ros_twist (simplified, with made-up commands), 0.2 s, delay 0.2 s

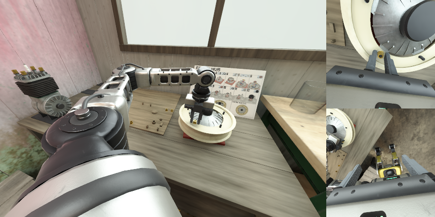R 340 25 488, 0 0 -100, 0 -100 0, 110. L 411 336 114, 0 0 -100, 63 -78 0, 21. Base. Head 60 35. Camera 85 76 450, 42 71 -57, 86 -51 0

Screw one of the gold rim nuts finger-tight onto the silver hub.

right_twist: {linear: {x: 0.000, y: 0.000, z: 0.000}, angular: {x: 0.00, y: 0.00, z: 0.00}}
right_gripper: {position: 0.110}
left_twist: {linear: {x: 0.002, y: 0.000, z: 0.001}, angular: {x: 0.00, y: 0.00, z: 0.00}}
left_gripper: {position: 0.001}
cmd_vel: {linear: {x: 0.000, y: 0.000}, angular: {z: 0.00}}
head: {pan: 0.00, tilt: 0.00}
